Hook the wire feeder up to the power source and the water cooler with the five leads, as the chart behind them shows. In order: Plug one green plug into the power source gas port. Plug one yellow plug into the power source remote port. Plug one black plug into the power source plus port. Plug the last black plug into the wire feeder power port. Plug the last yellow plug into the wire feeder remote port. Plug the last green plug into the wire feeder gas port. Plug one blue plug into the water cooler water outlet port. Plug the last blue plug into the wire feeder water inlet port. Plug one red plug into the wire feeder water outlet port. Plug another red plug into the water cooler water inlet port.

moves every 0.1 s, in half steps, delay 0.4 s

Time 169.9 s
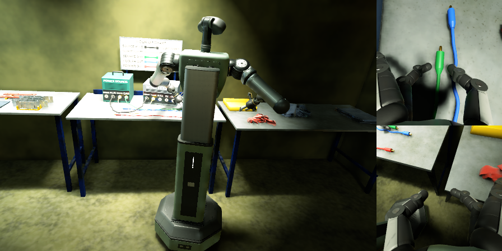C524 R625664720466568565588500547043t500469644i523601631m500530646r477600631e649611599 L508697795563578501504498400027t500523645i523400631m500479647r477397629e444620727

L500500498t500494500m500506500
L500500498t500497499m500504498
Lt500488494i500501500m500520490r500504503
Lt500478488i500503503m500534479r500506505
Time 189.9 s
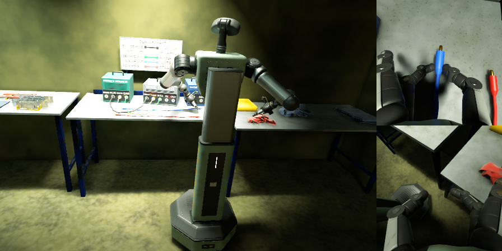C524 R650669712445568548565500576043t500469644i523601631m500530646r477600631e667609608 L535691789563578508515498401012t500515644i523412640m500485646r477411640e466618716

L557422511513486484500i500504502r500504502
L557420511513484482500
L555420513511486482500
L555418515511486482500t500486494i500502501m500524489
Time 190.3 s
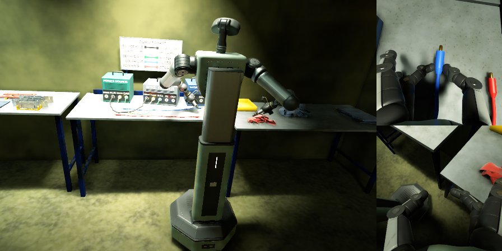C524 R650669712445568548565500576043t500469644i523601631m500530646r477600631e667609609 L538685791565575512518500402012t500515645i523416642m500486646r477419644e463620714

L554418519510484486500t500483492m500527486
L554416521508480488500t500480490m500531483
L553412524507480491500t500478488i500501500m500534480
L551414524507480491500t500476487m500537477
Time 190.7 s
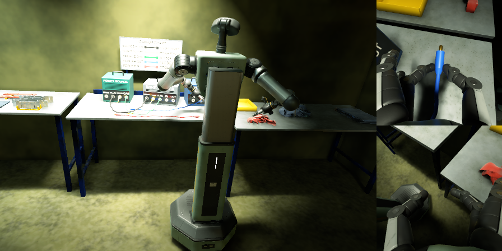C524 R650669712445568548565500576043t500469644i523601631m500530646r477600631e667609609 L551668794572565526529506404012t500515645i523419644m500486646r477422645e463623711

L551412526507480491500t500475486i500501500m500539475
L551412526507480493500t500475487i500501500e533488525
L551412526507480493500e535482529
L551414524507480491500
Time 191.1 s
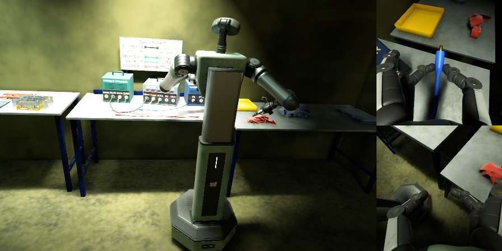C524 R650669712445568548565500576043t500469644i523601631m500530646r477600631e667609609 L563649799572557539543508410011t500514644i523421645m500486646r477422645e468624713

L551414524507480491500
L551412524507480493500
L551414524507482493500
L551412526507480491500e552466530
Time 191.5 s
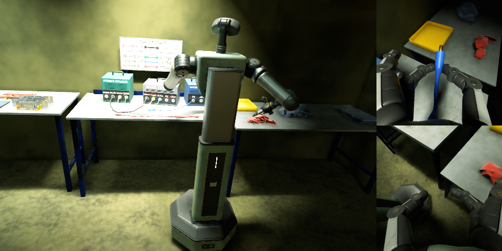C524 R650669712445568548565500576043t500469644i523601631m500530646r477600631e667609609 L574631806569551552556509418011t500514644i523422645m500486646r477422645e476621719

L543416525507476491500
L536420520509476490500
L520450509
L504482499
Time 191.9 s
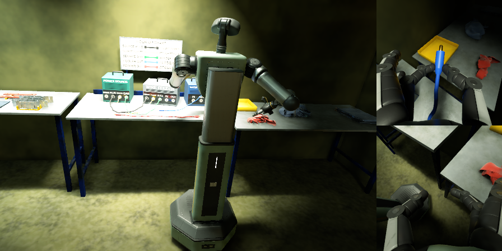C524 R650669712445568548565500576043t500469644i523601631m500530646r477600631e667609608 L585614811564545563567509426011t500514644i523422645m500486646r477422645e485617723

L496498499502498500500
hold
L497498496
hold
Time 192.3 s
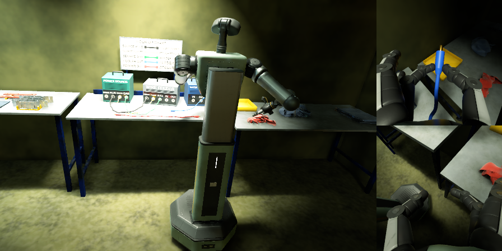C524 R650669712445568548565500576043t500469644i523601631m500530646r477600631e667609608 L593599816556538573577507437011t500514644i523422645m500486646r477422645e494611727

hold
hold
hold
L481496495498486500500
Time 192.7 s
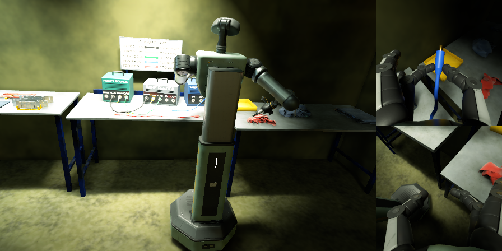C524 R650669712445568548565500576043t500469644i523601631m500530646r477600631e667609608 L592599816556538574578508437011t500514644i523422645m500486646r477422645e494611727

L464498492496470501500e505516491
L442512483496464501500e495534481
L425528476496464501500e479544471
L413540474494462501500e465540471
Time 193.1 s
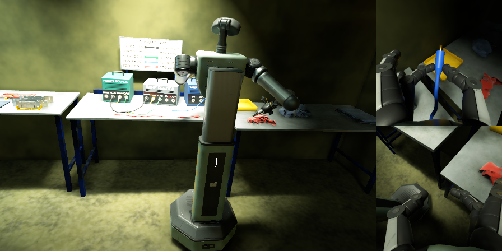C524 R650669712445568548565500576043t500469644i523601631m500530646r477600631e667609608 L592599816556538574578508437011t500514644i523422645m500486646r477422645e494612727

L411544474494464503500
L411546474494464503500
L413546474494462503500
L421552475494464503500
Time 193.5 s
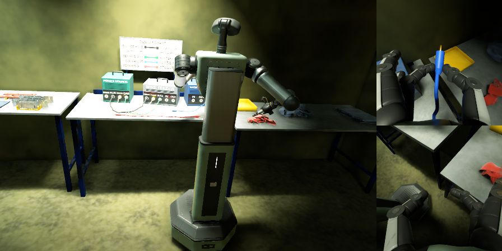C524 R650669712445568548565500576043t500469644i523601631m500530646r477600631e667609608 L578603813534541585592506461011t500514644i523422645m500486646r477422645e489620721

L434560479492468501500
L455574483486476500500
L478588488482484501500
L492596491482488499500t500478489i500501501m500536477r500501500
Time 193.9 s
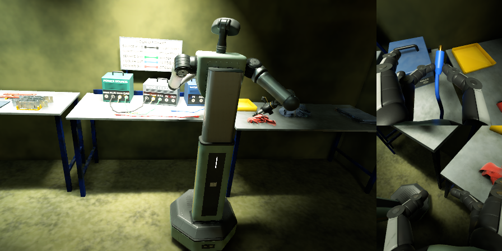C524 R650669712445568548565500576043t500469644i523601631m500530646r477600631e667609608 L559614808509545589599506487011t500514644i523422645m500486646r477422645e477620719

L497598492482490499500t500482492m500531482
L498596490482492499500t500485493m500528485r500501500
L498596490484492499500t500486494i500501500m500526487r500501500
L497596492486492498500t500490496i500501500m500520491e527530477
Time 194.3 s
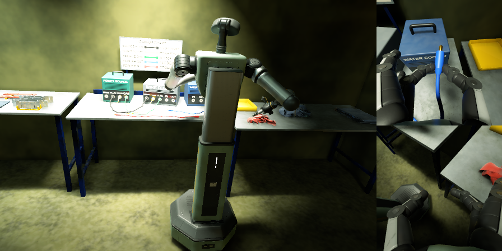C524 R650669712445568548565500576043t500469644i523601631m500530646r477600631e667609609 L551632805495554584600506502011t500514644i523422645m500486646r477422645e476623716

L497596492486492498500t500488495m500522489
L496598490484492499500t500485494i500499500m500525487r500499500
L497594492486492500500t500481491m500529484
L497596492486492500500t500479490m500532482
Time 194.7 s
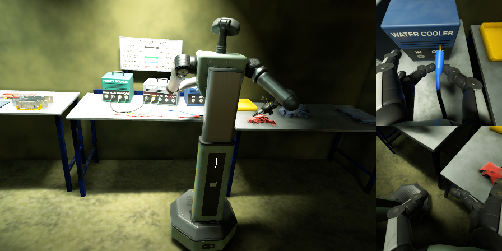C524 R650669712445568548565500576043t500469644i523601631m500530646r477600631e667609609 L550654804490565575599506509011t500515644i523423646m500486646r477424646e481630712

L497588496486492498500t500476488m500534479
L494556513488494498500t500473486m500537476
L493522530492496499500
L494502523496498499500
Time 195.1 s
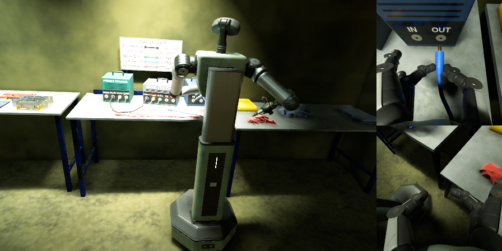C524 R650669712445568548565500576043t500469644i523601631m500530646r477600631e667609609 L550676803485573566599507514011t500516645i523423645m500487645r477423645e488635708

L497498507
hold
hold
hold
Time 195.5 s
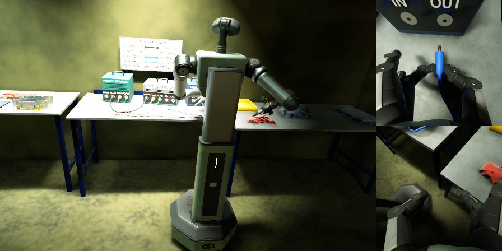C524 R650669712445568548565500576043t500469644i523601631m500530646r477600631e667609609 L549687807483579559598507518011t500515645i523423646m500487645r477423646e496636708

hold
L497498496
hold
hold
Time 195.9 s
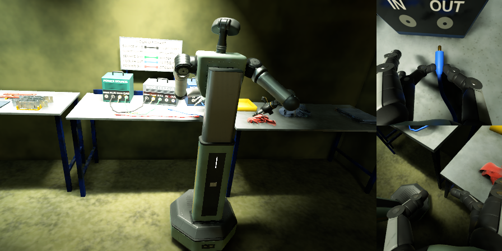C524 R650669712445568548565500576043t500469644i523601631m500530646r477600631e667609608 L549686807483579559598507518011t500515645i523423646m500487645r477423646e495636708

hold
L498494523504508501500e500490514
L496490547506512501500e502480522
L494490548504510499500
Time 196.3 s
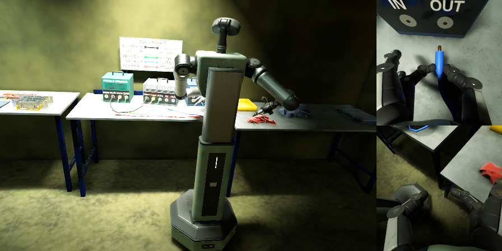C524 R650669712445568548565500576043t500469644i523601631m500530646r477600631e667609609 L549686807483579559598507518011t500515645i523423646m500487645r477423646e495636708

L494494536502506500500
L495494519502504500500
L499494504502502500500t500476487m500534479
Lt500481491i500502500m500527486r500502501
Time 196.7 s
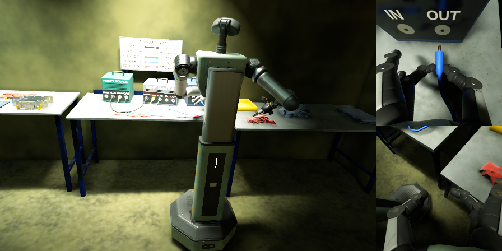C524 R650669712445568548566500576043t500469644i523601631m500530646r477600631e667609608 L549686812485577562599507514011t500515645i523423646m500487645r477423646e495634710

Lt500488495i500503501m500518492r500503501
Li500501500r500501500
Li500499500m500518492
Lr500498499
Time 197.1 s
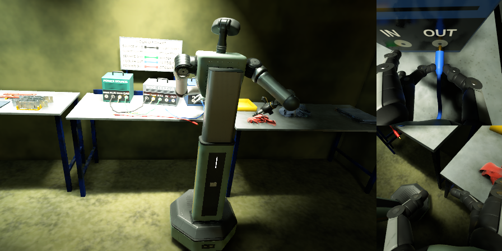C524 R650669712445568548565500576043t500469644i523601631m500530646r477600631e667609608 L548685817487577563599507511011t500515645i523423646m500487645r477423646e497632712

L497498496
hold
L498498498
L500496502496496499500
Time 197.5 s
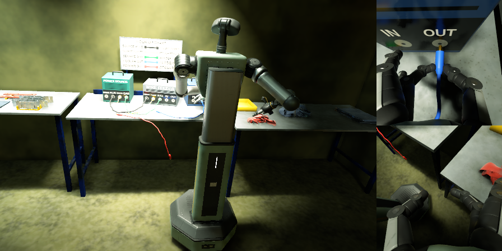C524 R650669712445568548565500576043t500469644i523601631m500530646r477600631e667609608 L548685818487577563599507511012t500516645i523424646m500487646r477425646e497632712

L501496506492494499500
L499496508494496499500
L497498507
L495498505
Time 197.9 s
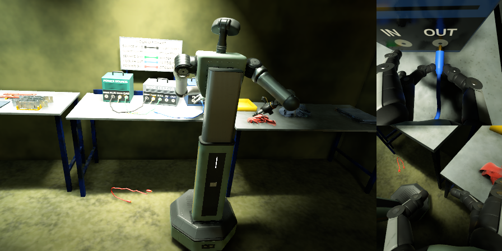C524 R650669712445568548565500576043t500469644i523601631m500530646r477600631e667609608 L548685818487577563599507511012t500516645i523423646m500487646r477424646e498632712

hold
hold
L500496498
hold
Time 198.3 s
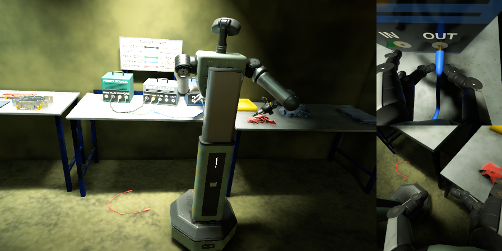C524 R650669712445568548565500576043t500469644i523601631m500530646r477600631e667609608 L548685819486579559599507514012t500516645i523423646m500487646r477424646e500630713

hold
hold
hold
hold
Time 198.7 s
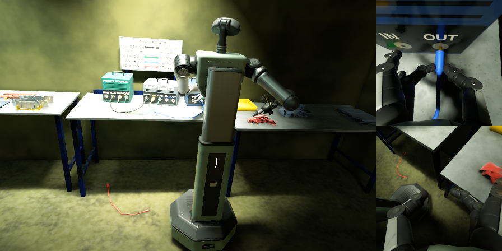C524 R650669712445568548565500576043t500469644i523601631m500530646r477600631e667609608 L548685820486579560599507514012t500516645i523423646m500487646r477424646e500630714

hold
L497498507
L495498517
L494498523t500486494i500499499m500520491r500499500
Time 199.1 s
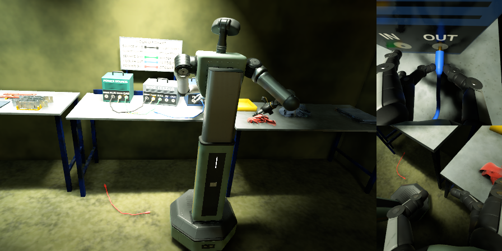C524 R650669712445568548565500576043t500469644i523601631m500530646r477600631e667609608 L548685820486579560599507514012t500516645i523423646m500487646r477424646e500630714

L494498523t500483493m500524489
L493498519t500481491m500527486
Lt500480490m500529484
Lt500478489m500532481
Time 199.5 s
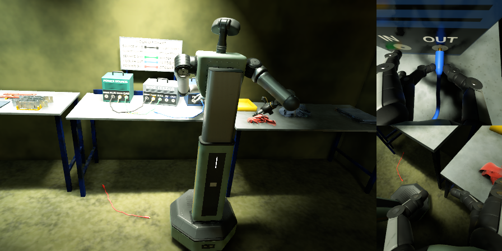C524 R650669712445568548565500576043t500469644i523601631m500530646r477600631e667609608 L548685821486579559599507514012t500516645i523423646m500487646r477424645e502629715

Lt500479489
Lt500483492i500499500m500528485r500499499
L496504501t500493497m500513494r500499500
L498500498t500501500i500501500m500501500r500500501
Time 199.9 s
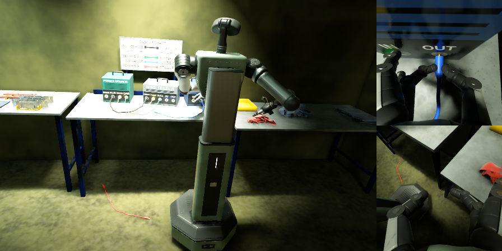C524 R650669712445568548565500576043t500469644i523601631m500530646r477600631e668609609 L548684824486579560599507514005t500512643i523423645m500489645r477422645e503627716

L497498496i500501500m500499500r500501500
Lt500501500
L498502490504500501500t500501500m500499500
L501506480508498501500t500502500m500498500r500499500
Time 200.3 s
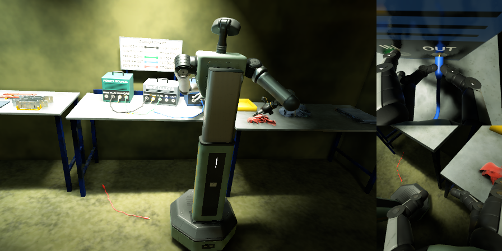C524 R650669712445568548565500576043t500469644i523601631m500530646r477600631e668609609 L548684824486579560599507514005t500511643i523421645m500489645r477421645e503627716

L502508473508498501500t500505500m500496500
L501510471509498503500t500505500m500496500
L501508480506498501500
Li500492496r500492496
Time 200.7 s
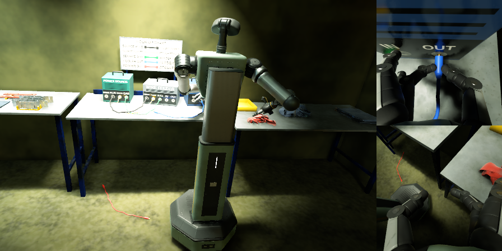C524 R650669712445568548565500576043t500469644i523601631m500530646r477600631e667609609 L548684823486578561599507514009t500513643i523423645m500487645r477423645e502628715

L499498496502500500500t500503501i500487493m500498501r500484491
Li500482490m500498501r500483489
Li500486492m500498501r500485490
Lt500502501i500487490r500488491
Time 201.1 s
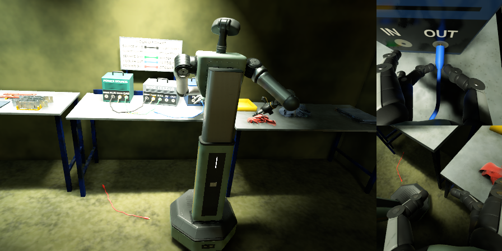C524 R650669712445568548565500576043t500469644i523601631m500530646r477600631e667609608 L548686818484575565598507516018t500518643i523421644m500483645r477421645e499631713

Lt500498501m500503501
L499498496t500497501
Lt500496500m500504500
Lt500495500m500506500
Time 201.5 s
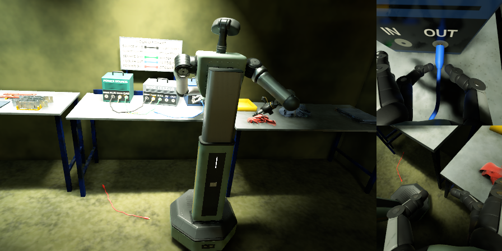C524 R650669712445568548565500576043t500469644i523601631m500530646r477600631e667609608 L548686818484574565598507516021t500520644i523403634m500481646r477403634e498631713

Lt500495500m500506500
Lt500495500m500505500
Lt500495500m500501500
Lt500499499m500504498
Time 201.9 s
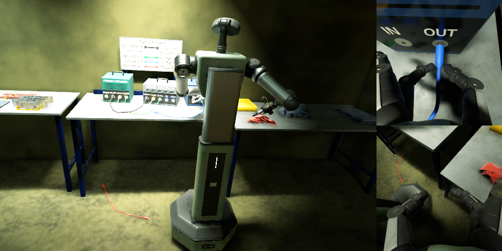C524 R650669712445568548565500576043t500469644i523601631m500530646r477600631e667609608 L549686818484574565598507516014t500517645i523402633m500485647r477399631e498631712

L496498503t500489496i500497498m500518492r500501500
L496496511t500481490i500501500m500531483r500503503
L495494519t500475486i500504503m500538475r500506505
L494494525t500474485i500506505m500540473r500506505
L492494526i500507505r500506505
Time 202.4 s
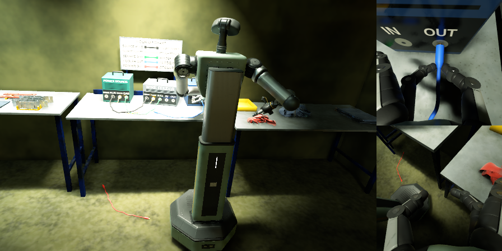C524 R650669712445568548565500576043t500469644i523601631m500530646r477600631e667609608 L549686818484574565598507516008t500513645i523402633m500488647r477399631e498631713

Li500507505r500505504
Li500506504r500504503
Li500506504
hold
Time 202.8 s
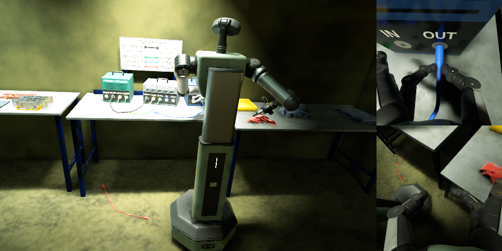C524 R650669711445568548565500576043t500469644i523601631m500530646r477600631e667609608 L549685820484574565598507516005t500512644i523404635m500489646r477405635e500630713

L495498507
L499498492
L498498488
L498498488r500501500
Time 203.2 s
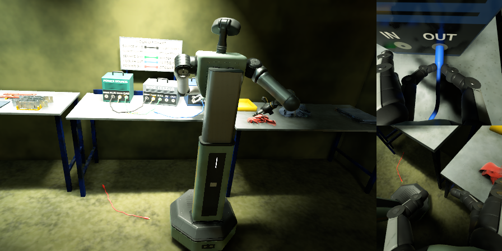C524 R650669711445568548565500576043t500469644i523601631m500530646r477600631e668609609 L548685820484575565598507516005t500512644i523413641m500489646r477410640e500630714

L500496490e494496503
hold
Lr500504502
R499498496 Lr500506503
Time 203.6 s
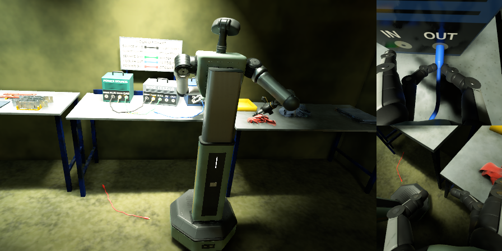C524 R650669712445569548565500576043t500469644i523601631m500530646r477600631e668609609 L548686819484574565598507516005t500512644i523415642m500489646r477411640e499631713

R502502465497496496500 L499498494t500480489i500497498m500533480r500502501
R507506422495490493500 L500498498t500495496i500492494m500512493r500491495
R511506395495488493500e464476455 L498496498t500511500i500488491m500491499r500485490
R512506391495486493500e451496460 Lt500515501i500489492m500484501r500484488
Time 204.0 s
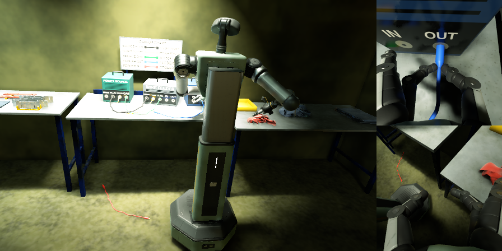C524 R650669712445568548565500576043t500469644i523601631m500530646r477600631e667608608 L548685819484574565598507516005t500512644i523415642m500490646r477414641e498631713

R506504426495490495500e466506477 Lt500516501i500489491m500482501
R501502469 Lt500510501m500489501r500492493
Lt500504500i500495496m500497500r500496496
L500498500r500496497
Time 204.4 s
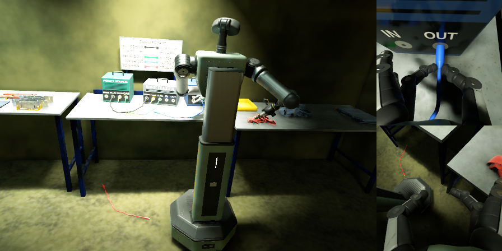C524 R652671695445573542560500580043t500469644i523601631m500530646r477600631e660604599 L548685819484574565598507516011t500516644i523407636m500487645r477405636e498631713

L502476489
L504448477
L474448468500494500500r500499499
L434466466500488500500
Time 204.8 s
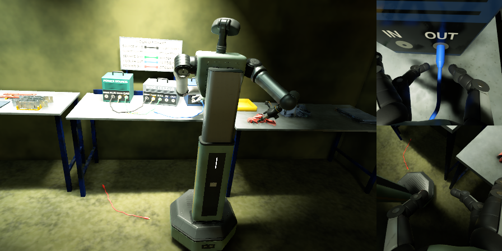C524 R653671688445574539557500582043t500469644i523601631m500530646r477600631e658604598 L548685819484574565598507516037t500528645i523397629m500474646r477400631e498631713

L409484466500484500500
L405492465500482500500
L405494463502482502500
L407496463502482502500
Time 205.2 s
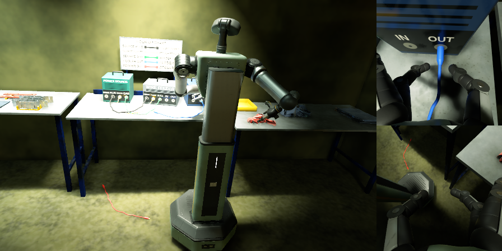C524 R653671688445574538557500582043t500469644i523601631m500530646r477600631e658604598 L545677814482574565598507519036t500528645i523397629m500474646r477397629e490633711

L407498463500482500500
L407500463500480500500
L405500465500480502500
L405500465500482502500
